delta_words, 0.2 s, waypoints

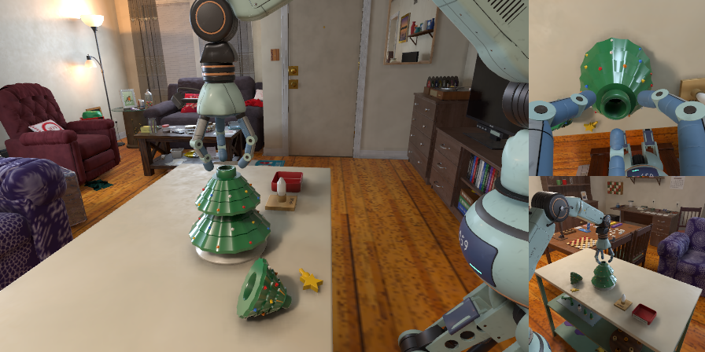R -84 182 608, -1 100 0, 73 0 68, 56, tips 0 -36 147, 31 18 146, -31 18 147. Base. Camera 1176, -1 34 94, 100 3 0

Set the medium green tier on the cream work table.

R right 1 down 14 tipaway 0 close 1t500500500i500500500m500500499
